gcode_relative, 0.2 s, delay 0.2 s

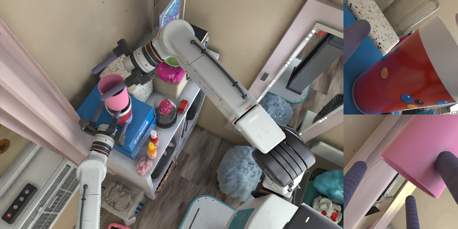R 695 -150 449, 56 66 -50, -32 -39 -86, 90. L 701 -171 267, 26 -96 -11, -37 -20 91, 105. Camera 375 87 1094, 16 -36 -92, -88 -48 4

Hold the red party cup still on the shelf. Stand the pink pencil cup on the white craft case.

T1 G91 G1 X6.9 Y-8.8 Z-0.5 A0.0 B0.1 C-0.5 S67.1
T2 G91 G1 X0.0 Y0.0 Z0.0 A0.0 B0.0 C0.0 S96.0
